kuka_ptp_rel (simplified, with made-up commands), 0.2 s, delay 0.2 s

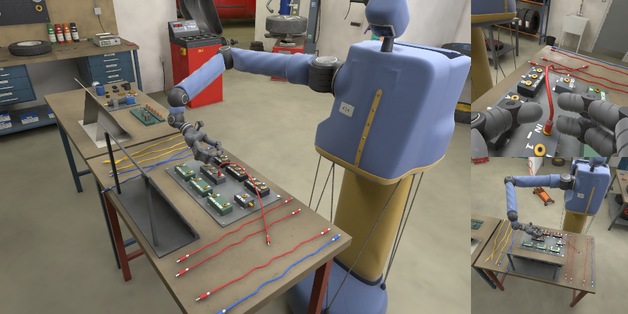R joints 84 81 -97 108 -57 59 106, 549 -377 125, -23 88 -41, 95 30 10, 16, tips 0 -20 159, 15 18 160, -15 19 160. Torso joints 691. Base. Camera 1208 609 830, -52 -68 -51, -80 61 1

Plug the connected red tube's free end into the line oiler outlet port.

PTP_REL {A1 4.17, A2 0.63, A3 2.06, A4 -0.48, A5 -8.41, A6 -1.57, A7 -3.87}
GRIP(15.7)
